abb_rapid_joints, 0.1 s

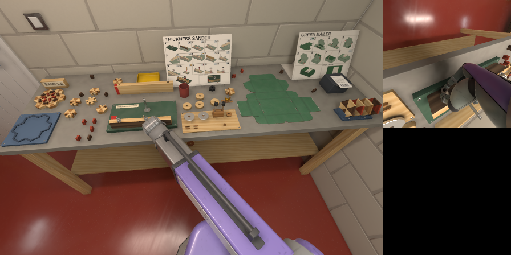R joints -56 82 111 -18 -47 -84, 516 532 43, 88 -7 -47, -31 66 -68, 0, tips 14 36 121, 16 61 122, 7 33 70, -8 29 65, -17 31 57. Torso joints 649. Base. Camera 26 198 780, 57 20 -80, 33 -94 0
MoveAbsJ [-55.6,81.7,110.7,-18.4,-47.3,-84.5], vmax, fine, tool0;
g_MoveTo 0.0;
Set_thumb [14.4,35.8,121.1];
Set_index [15.9,61.2,122.0];
Set_middle [7.1,32.7,70.0];
Set_ring [-7.7,28.9,64.6];
Set_little [-16.9,31.0,56.7];
Set_torso [648.7];
Set_base [0.0,0.0,0.0];

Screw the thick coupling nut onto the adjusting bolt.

MoveAbsJ [-60.7,80.8,145.1,-36.1,-59.5,-81.1], vmax, fine, tool0;
Set_thumb [22.1,68.5,102.9];
Set_index [22.1,29.0,108.0];
Set_middle [7.0,32.3,70.4];
Set_ring [-7.9,29.2,63.5];
Set_little [-16.5,31.1,57.4];
